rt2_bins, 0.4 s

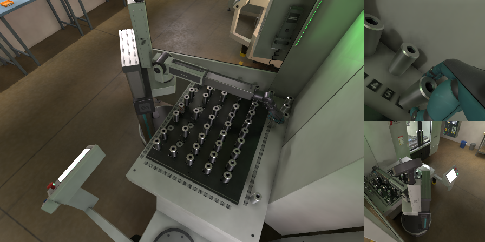R 784 -564 60, 3 -3 -100, 73 -68 4, 61, tips 16 16 121, 24 94 122, 6 90 122, -8 28 68, -17 31 59. Base. Camera -73 -1179 1216, 13 55 -83, 97 -23 0

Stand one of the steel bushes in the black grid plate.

0 132 125 128 124 124 128 87 128 132 128 129 128 129 128 121 128 128 130 134 127 129 136 128 128 128
